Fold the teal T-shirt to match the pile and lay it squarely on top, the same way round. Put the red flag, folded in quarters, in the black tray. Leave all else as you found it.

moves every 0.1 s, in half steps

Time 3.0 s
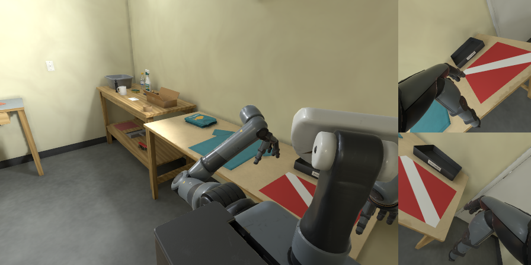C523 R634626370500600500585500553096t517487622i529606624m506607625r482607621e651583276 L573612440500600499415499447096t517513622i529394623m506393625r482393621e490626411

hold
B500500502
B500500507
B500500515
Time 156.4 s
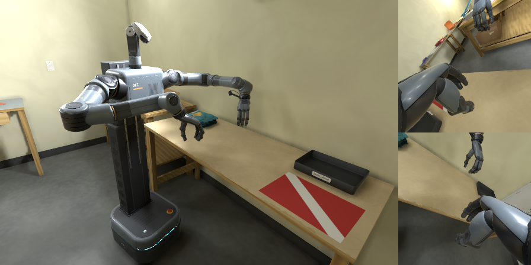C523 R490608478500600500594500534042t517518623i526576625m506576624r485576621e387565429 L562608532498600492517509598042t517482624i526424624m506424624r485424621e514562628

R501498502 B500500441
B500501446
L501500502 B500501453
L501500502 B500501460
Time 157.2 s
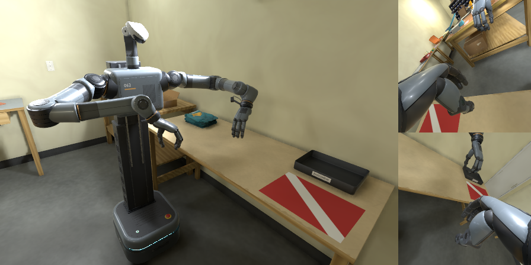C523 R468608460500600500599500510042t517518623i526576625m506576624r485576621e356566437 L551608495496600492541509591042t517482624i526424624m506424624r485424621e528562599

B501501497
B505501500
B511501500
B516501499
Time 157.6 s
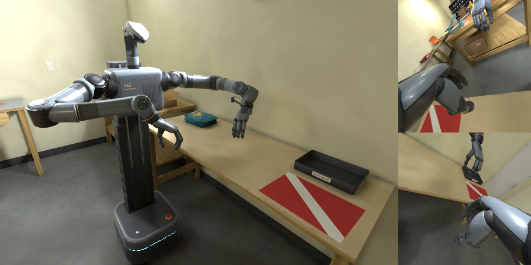C523 R469608459500600500599500510042t517518623i526576625m506576624r485576621e358566435 L552608494496600492541509591042t517482624i526424624m506424624r485424621e529562597

B522500498
B528500497
B533500496
B537500496
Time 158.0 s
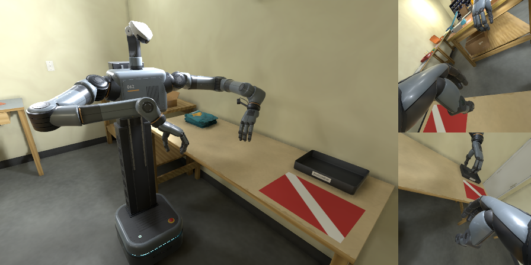C523 R477608449500600500599500510042t517518623i526576625m506576624r485576621e365566426 L560608484496600492541509591042t517482624i526424624m506424624r485424621e536562588

B543500496
B547500496
B551500496
B555500497
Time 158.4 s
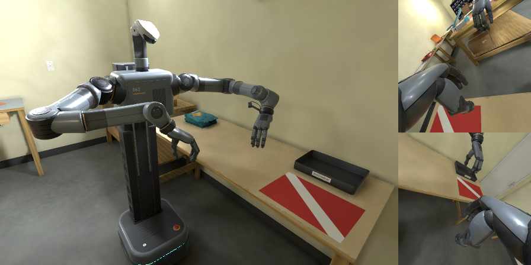C523 R487608434500600500599500510042t517518623i526576625m506576624r485576621e377566409 L570608469496600492541509591042t517482624i526424624m506424624r485424621e548562571

B559499497
B562499497
B565499498
B568499499
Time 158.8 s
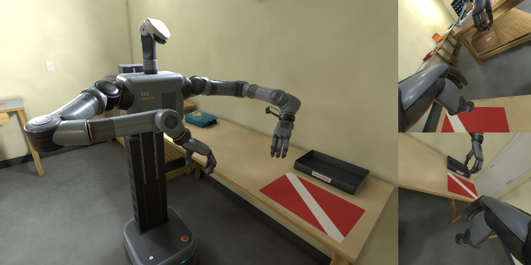C523 R504608409500600500600500510042t517518623i526576625m506576624r485576621e392566387 L587608444496600492542509590042t517482624i526424624m506424624r485424621e564562548

B569499499
B571499500
B571500501
B572500501
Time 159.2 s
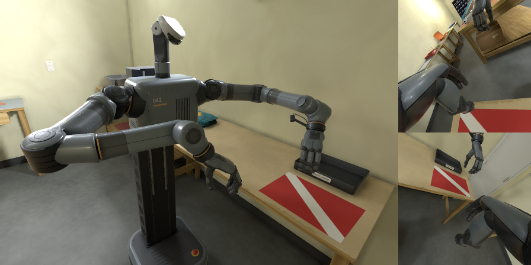C523 R522608384500600500600500509042t517518623i526576625m506576624r485576621e410566362 L605608418496600492542509590042t517482624i526424624m506424624r485424621e582562522

B572500501
B573500500
B571500500
B569500500
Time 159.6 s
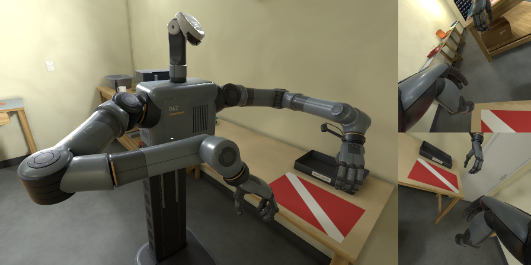C523 R538608361500600500600500509042t517518623i526576625m506576624r485576621e428566336 L621608395496600492542509590042t517482624i526424624m506424624r485424621e601562497

B567500500
B565500500
B563500499
B560500499
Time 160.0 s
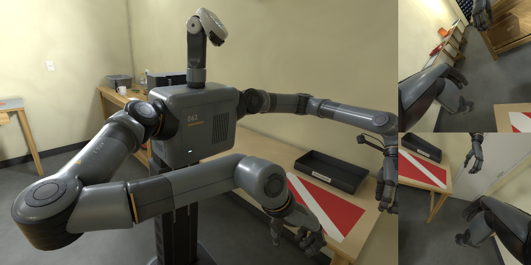C523 R557608334500600500600500509042t517518623i526576625m506576624r485576621e445566313 L640608368496600492542509590042t517482624i526424624m506424624r485424621e618562473

B556500499
B552500500
B548500500
B544500500
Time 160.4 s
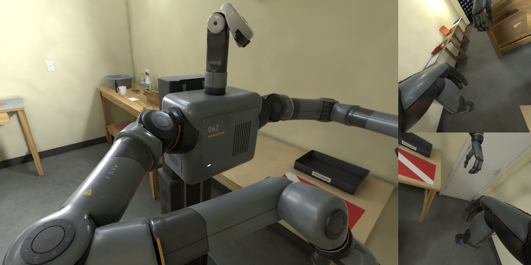C523 R569608317500600500600500509042t517518623i526576625m506576624r485576621e458566293 L652608351496600492542509590042t517482624i526424624m506424624r485424621e631562453

B539500500
B534500500
B529500500
B523500500
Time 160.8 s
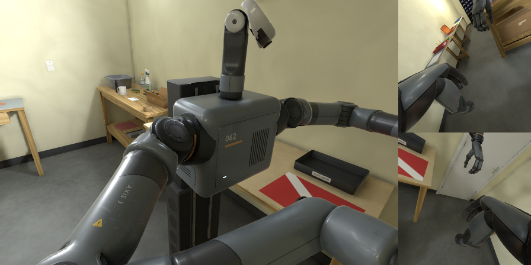C523 R580608302500600500600500509042t517518623i526576625m506576624r485576621e467566281 L663608336496600492542509590042t517482624i526424624m506424624r485424621e640562441

B518500500
B512500500
B506500500
hold
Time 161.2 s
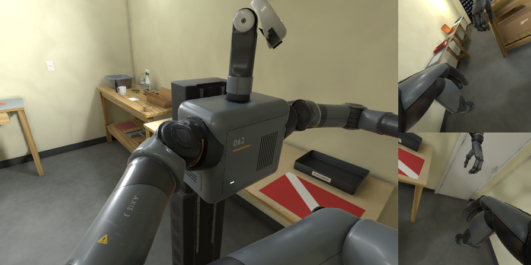C523 R583608297500600500600500509042t517518623i526576625m506576624r485576621e470566276 L666608331496600492542509590042t517482624i526424624m506424624r485424621e644562436

hold
hold
hold
hold
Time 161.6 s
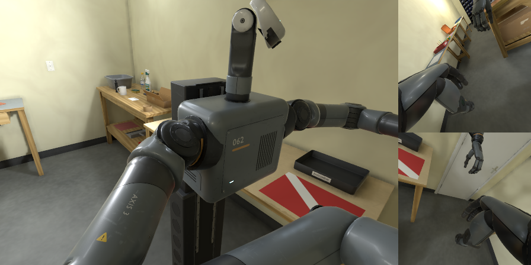C523 R582608298500600500600500509042t517518623i526576625m506576624r485576621e470566276 L666608332496600492542509590042t517482624i526424624m506424624r485424621e643562436

B501500500
B509500500
B522500500
B531500500
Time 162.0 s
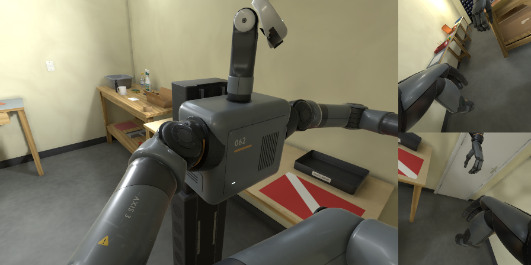C523 R584607295500600500600500509042t517518623i526576625m506576624r485576621e473566272 L667607329497600492542509590042t517482624i526424624m506424624r485424621e646562433

B529500499
B518500499
B505500501
B500500507
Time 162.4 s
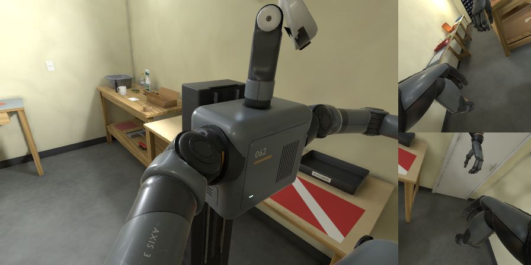C523 R591609285499600501600501509042t517518623i526576625m506576624r485576621e478566266 L675609319495600493542508590042t517482624i526424624m506424624r485424621e651562426

B500500515
B500500523
B501500529
R510506492 L510508492 B502500533
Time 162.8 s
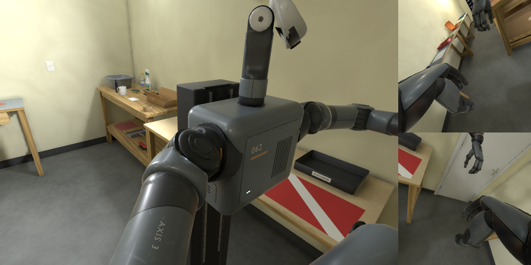C523 R596608291500600500599500515042t517518623i526576625m506576624r485576621e485566263 L676608330497600492537509593042t517482624i526424624m506424624r485424621e648562433

L503502501 B502500539
B502500544
R496496506 B502500550
B503500555
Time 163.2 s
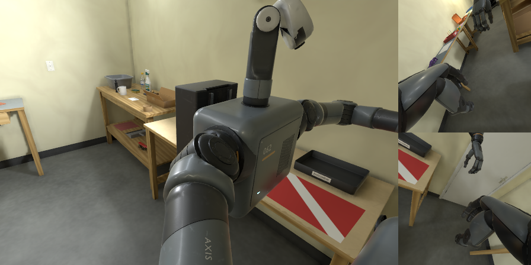C523 R608608301500600500596500528042t517518623i526576625m506576624r485576621e502566258 L683608350498600492524509597042t517482624i526424624m506424624r485424621e641562448

R504502499 L504502499 B503500560
B503500564
B503500569
B504500573
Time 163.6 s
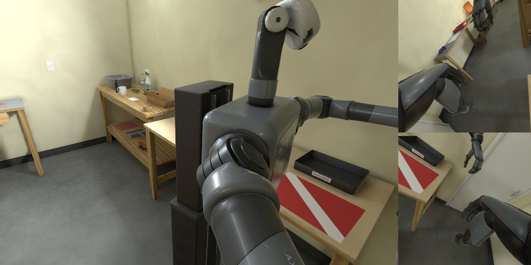C523 R624608317500600500589500546042t517518623i526576625m506576624r485576621e529566255 L688608380499600491505509600042t517482624i526424624m506424624r485424621e628562468

R499498503 B504500575
L500500500 B504500577
B504500580
B504500582
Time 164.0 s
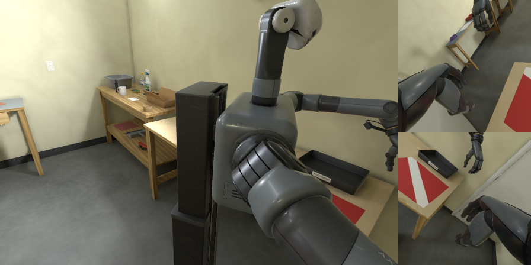C523 R637608337500600500577500563042t517518623i526576625m506576624r485576621e561566258 L687608412501600491485509598042t517482624i526424624m506424624r485424621e607562489

B504500584
B504500585
B504500586
B504500584
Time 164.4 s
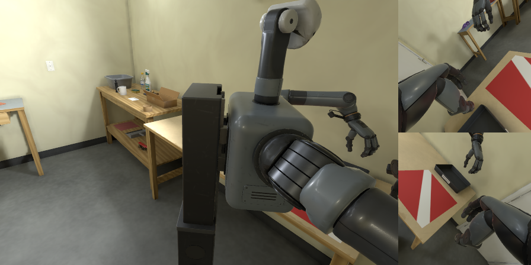C523 R647608366500600500559500581042t517518623i526576625m506576624r485576621e593566270 L676608451503600492460509591042t517482624i526424624m506424624r485424621e579562505

L498500501 B504500584
B504500582
B504500581
B504500579
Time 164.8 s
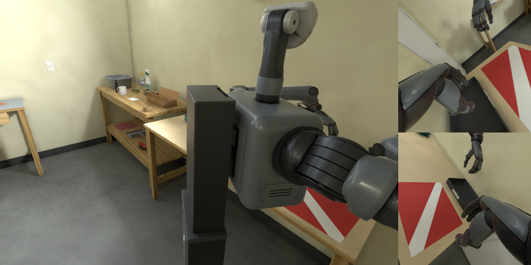C523 R649608396500600500537500593042t517518623i526576625m506576624r485576621e621566289 L656608485505600493438509578042t517482624i526424624m506424624r485424621e549562513

B504500576
B504500573
L501498497 B504500569
B504500565
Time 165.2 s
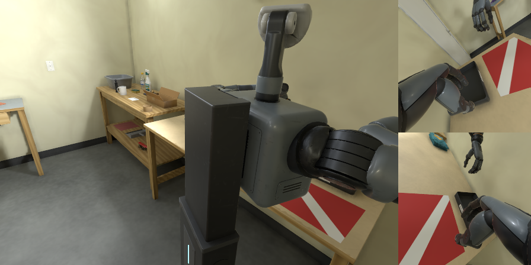C523 R644608425500600500512500599042t517518623i526576625m506576624r485576621e641566311 L627608514507600495421509560042t517482624i526424624m506424624r485424621e521562513

B503500560
B503500555
B503500550
B502500544
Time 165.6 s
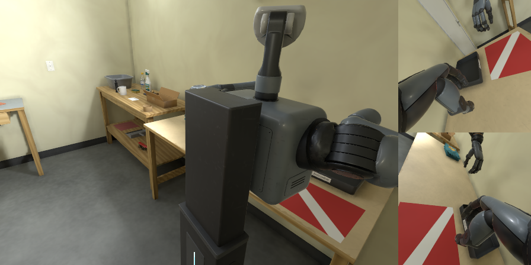C523 R636608444500600500495500600042t517518623i526576625m506576624r485576621e653566331 L605608528508600496412509546042t517482624i526424624m506424624r485424621e500562510

L502500499 B502500539
R501500497 B502500533
B501500526
B501500520
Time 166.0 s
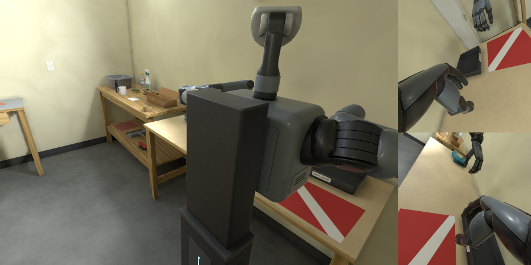C523 R630608455500600500484500599042t517518623i526576625m506576624r485576621e659566344 L590608535508600497407509536042t517482624i526424624m506424624r485424621e487562506

L501500497 B501500514
R501500497 L504500499 B501500508
hold
hold
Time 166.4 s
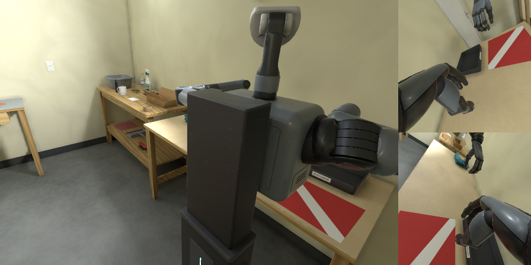C523 R628608457500600500481500598042t517518623i526576625m506576624r485576621e660566348 L586608537508600497406509533042t517482624i526424624m506424624r485424621e484562505

hold
hold
hold
R495506493500498500500t500498500i500501500m500501500r500502500 L513506484500504500500t500502500i500499500m500499500r500499500
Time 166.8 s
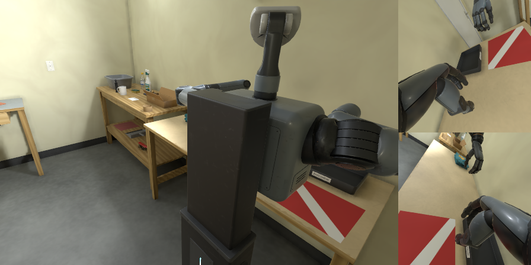C523 R628608457500600500481500598042t517518623i526576625m506576624r485576621e660566347 L587608536508600497406509534042t517482624i526424624m506424624r485424621e484562505

R492512486500494500500 L527512466500506500500
R490520476500492500500 L540520450501510502500
R488524470500490500500i500501500 L549524438503512501500i500499500
R486526469500490500500 L553524434503512501500
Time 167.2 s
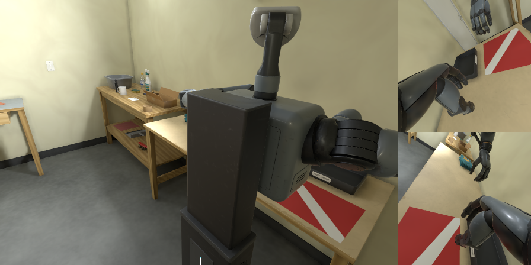C523 R626612452500600500476500597045t517516623i526577625m506577624r485577621e659566343 L595612526507600497409508540044t517484624i526423624m506423624r485423621e489567506

R484526470500490500500 L552524435501512502500
R483526472500488500500 L552526435501514502500
R483526472500488500500 L552526435503514501500
R486526469500488500500 L553526434503512501500
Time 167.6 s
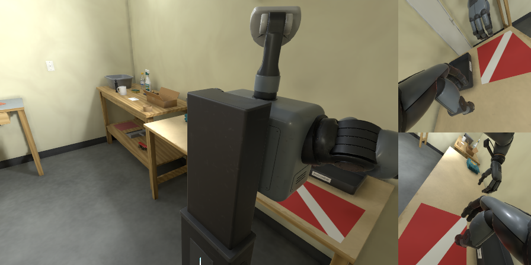C523 R622618446500600500468500595045t517516623i526577625m506577624r485577621e658567338 L606618512505600498413506549045t517484624i526423624m506423624r485423621e498573507

R486524469500490500500 L553524432500512500500e549524504
R484526470498490501500 L553524432500514500500e551522504
R485526472500488500500 L552526435503512501500
R486526471500488500500 L552526435503512501500
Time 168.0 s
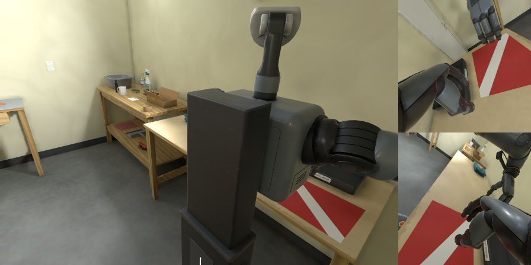C523 R618624439500600500459500591045t517516623i526577625m506577624r485577621e656568333 L619625495503600498419504559045t517484624i526423624m506423624r485423621e509579508

R485524472500490500500e483532472 L552524435500514500500
R483522474500490500500e455604468 L546522441500512500500
R485520478500490500500e433642471 L541520447502510499500
R489520478500492500500e413642476 L540520450502510499500
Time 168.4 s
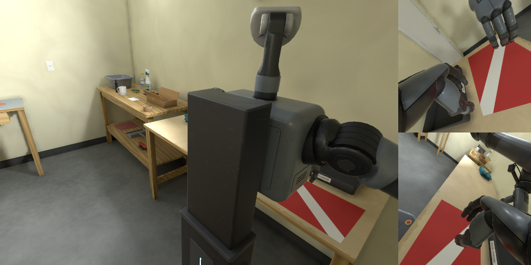C523 R615629434500600500452500588045t517516623i526577625m506577624r485578621e647586326 L628629484502600498424503565045t517484624i526423624m506423624r485423621e522584506

R490520474500492500500e417606479 L546522443501510502500
R489524472499492498500e402600485 L550524437501512502500
R488526470499490498500e381604498 L553526434502514499500
R486528471499490498500e388580499 L551526433502514499500
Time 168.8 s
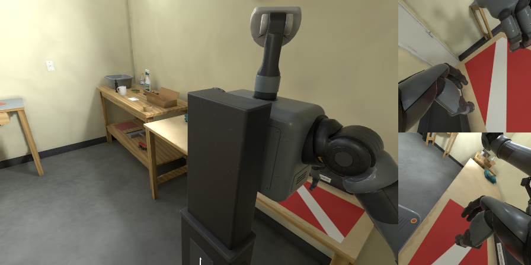C523 R612635427500600501446499584045t517516623i526577625m506577624r485578621e624610323 L640635468501600499432501573045t517484624i526423624m506423624r485423621e535587502

R485530474499490498500e432534490 L547528439501512502500
R486534475497490499500e442524490 L543534446501510502500
R489540478498490501500e464508484 L540540450502510499500
R491544482500492500500e489492477 L533544459502508499500
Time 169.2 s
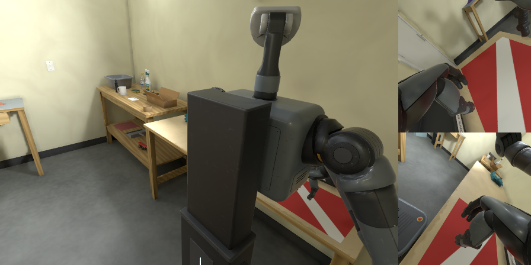C523 R609643422500600500439500580045t517516623i526577625m506577624r485578621e611615320 L649643456500600500438500578045t517484624i526423624m506423624r485423621e549590495

R493548488e498488477 L522548474
R495548493e496494484 L509548486
R499536498e497496493 L500538496
R498524501 L500524500
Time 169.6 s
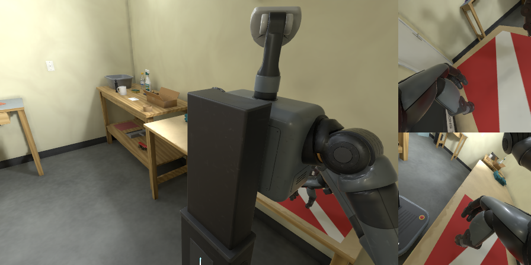C523 R609652420500600500439500579045t517516623i526577625m506577624r485578621e610614317 L651652453500600500438500579045t517484624i526423624m506423624r485423621e552593490

hold
R500502500 L500502500500502500500
hold
hold
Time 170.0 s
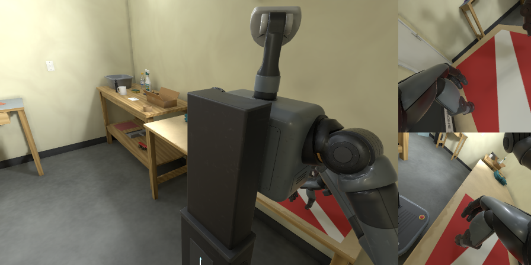C523 R609653420500600500439500579045t517516623i526577625m506577624r485578621e610614317 L651653453500600500439500579045t517484624i526423624m506423624r485423621e553593490

R499510498 L498508501
R497518497 L497518499
R497522497 L497524497
R497522497 L496522495
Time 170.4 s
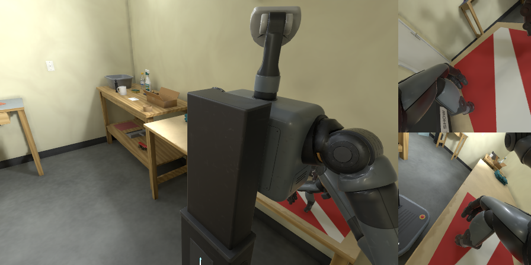C523 R608657420500600500439500579045t517516623i526577625m506577624r485578621e609614316 L651657453500600500439500579045t517484624i526423624m506423624r485423621e552594489

R497514499
hold
L500500500
L498500501500498500500
hold
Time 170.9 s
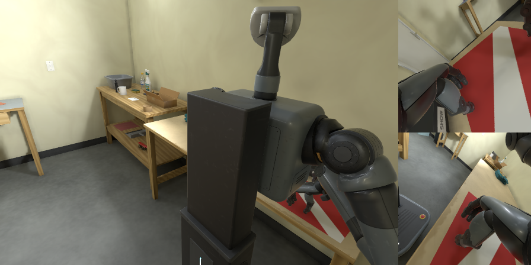C523 R608658420500600500439500579045t517516623i526577625m506577624r485578621e609614316 L650658453500600500439500579045t517484624i526423624m506423624r485423621e552595488

L500500500
hold
R500504500 L500504500
R500510500 L500510500
R500512500 L500512500
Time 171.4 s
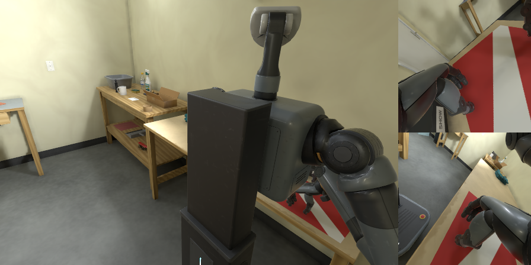C523 R608659420500600500439500579045t517516623i526577625m506577624r485578621e609614316 L650659453500600500438500579045t517484624i526423624m506423624r485423621e552596488

R500510500 L500510500
L500506500
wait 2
R500502500 L500504500
R500506500
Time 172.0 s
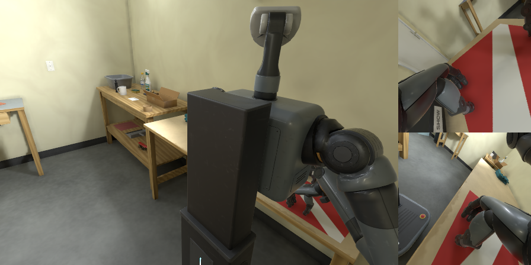C523 R608660420500600500439500579045t517516623i526577625m506577624r485578621e608614316 L651661453500600500438500579044t517484624i526423624m506423624r485423621e552596488

hold
L501506502
Li500499501
hold
Rt500503500i500498500m500498500r500497500 Lt500497500i500502501m500502501r500503500
Rt500505500i500495500m500495500r500495500 Lt500495500i500505500m500505500r500505500
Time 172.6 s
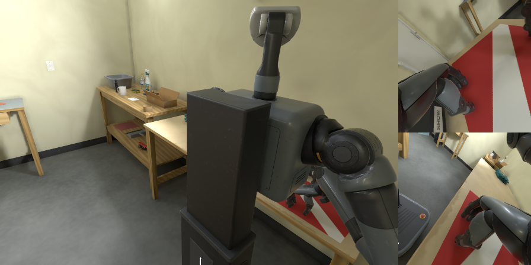C523 R608661420500600500439500579045t516516623i526577625m506577624r485577621e609614316 L651660453500600500438500579044t517484624i526424625m506423625r485423621e552596488

Rr500495500 L499506503t500495500i499506500m500505500
Rt501505500i500496500m500495500r500494500 L499506503t500495500i499506500m500506500r500505500
Ri500496500m500495500r501494500 Lt500495500i499506500m500505500r500505500
Rt501504500i500496500m500495500r500494500 Li499507500m500505500r500505500
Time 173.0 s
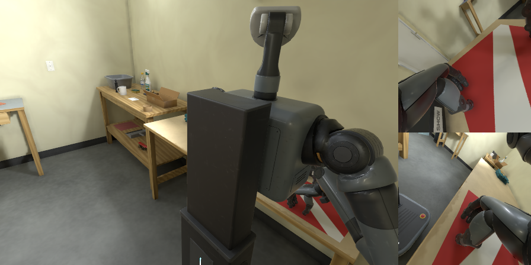C523 R608660420500600500439500579037t516519623i526572625m506571624r485570621e609614316 L651660453500600500438500579032t517478624i526429625m506430625r485430621e552596488

Rt500505500i500496500m500495500r501494500 Lt500495500i499507500m500506500r500505500
Ri500496500m500495500r501494500 Lt500495500i499507500m500505500r500505500
Rt500505500i500496500m500495500r501494500 Lt500495500i499508500m500505500r500505500
Rt501506500i500496500m500495500r501494500 Lt500495500i499508499m500506500r500505500
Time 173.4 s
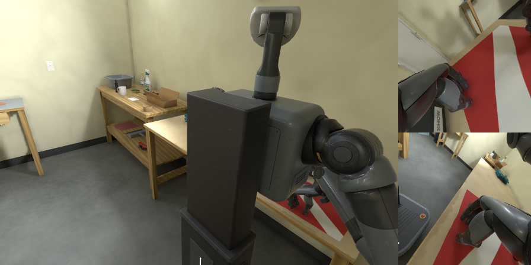C523 R608660420501600500439500579029t516521624i525567625m506564624r486562621e609614316 L651660453500600500438500579019t517472624i525436626m506436625r486436621e552596488

Rt501506500i500495500m500495500r501494500 Lt500495500i499508499m500506500r500505500
Rt501507500i500495500m500495500r501494500 Lt500495500i499507500m500506500r500505500
Rt500507500i500495500m500495500r501494499 Lt500494500i499506500m500506500r500505500
Rt500508500i500495500m500495500r501494499 Lt500494500i499506500m500506500r500505500
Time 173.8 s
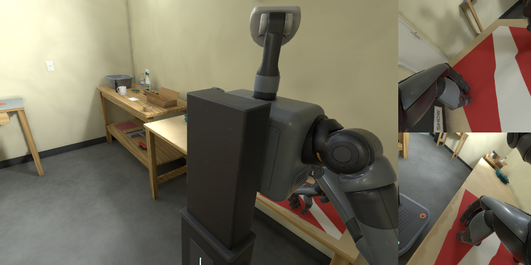C523 R608660420501600500439501579019t516525624i525562625m506558625r487555621e609614316 L651660453500600500438500579006t517466624i524444625m506444625r486442621e552596488

Rt500508499i500495500m500495500r501494500 Lt500494500i499507499m500506500r500505500
Rt501509499i500495500m500495500 Lt500494500i499506499m500506500r500505500
Rt501508499i500495500m500495500r500496500 Lt500494500m500506500r500505500
Rt501507500i499495500m500495500 Lt500493499i500503499r500505500
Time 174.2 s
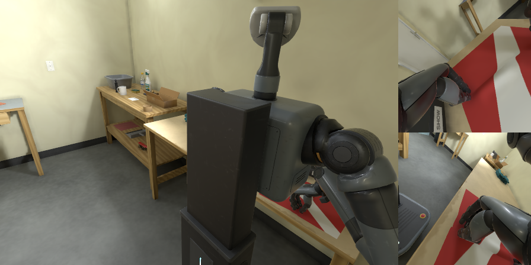C523 R608660420501600500439501579008t516531624i524557625m506553625r487549621e609614316 L650660453500600500438500579000t517462624i524449625m506450625r487447621e552596488

Rt501506500i499494500m500495500 Lt500493499i500502499m500501499r500505500
Rt500506500i499494500 Lt501483494i499510496m500505497
Rt500507500i499494499 Lt503471487i499518492m500508495
Rt500507500 Lt505463479i498523488m500512493
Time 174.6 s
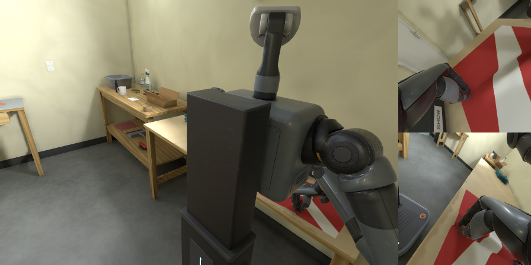C523 R608660420501600500439500579000t516536624i524550625m506548625r487547621e609614316 L650660453500600501438499579000t517458624i524449625m506452625r487452621e552596488

Rt500508499
Rt501509499 Lt506466481i498523489
Rt502519493i499492496m500495497
Rt504532486i499484493m500492495
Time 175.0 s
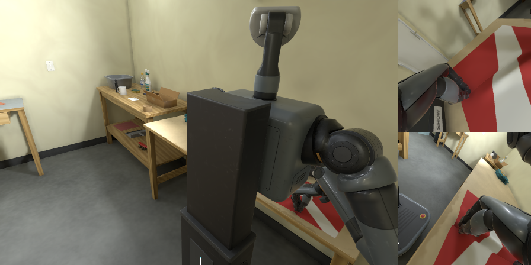C523 R608660420501600500439500579000t516539625i524548624m506548625r487547621e609614316 L650661453500600500438500579000t515456623i524450625m506452625r487453621e552596488

Rt506540478i498479489m500489493 L500504500m500511494
Rt507539479
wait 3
L499504503
hold
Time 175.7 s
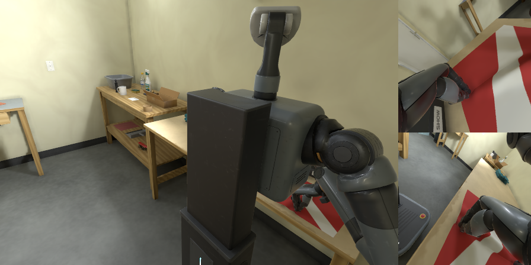C523 R608660420500600500439500579000t514542624i523547624m506548625r487547621e609614316 L650661453500600500438500579000t515456623i524450625m506452625r487453621e552596488

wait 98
R500502500t507531484i499484492m500492495r500503501 L501502502t506472485i499517492m500507495r500497500
R500500500t503508496i500504501m500509501r499512501 L501500502t503494496i500500499m500491501r499486502
R500498500t502482501i502524502m500523501r497531502 L500498500t501521501i502481502m500477501r498476501
R500496500t501472500i503529500m500528500r497531501 L500496500t501529501i503473500m500471500r498475500
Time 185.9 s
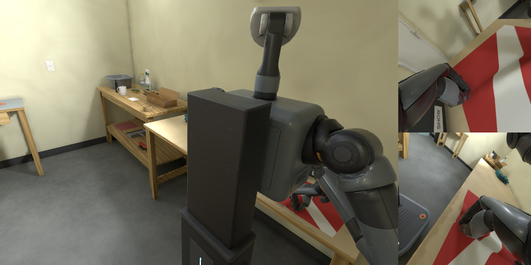C523 R608660420500600500439500579008t516537623i525560626m506562626r486567623e609614316 L650660453500600500438500579007t517463623i524441626m506438625r486436623e552596488

R500494500t501473501i503528499r498520499 L500496500t501528501i503474499
Rt500483499m500512499 L500496500t500517500i502480497m500488499r499491499
R500498500i501505500 Li501493499m500495500r499494499
Rt500497500r500500499 L500498500i500499500m500498500
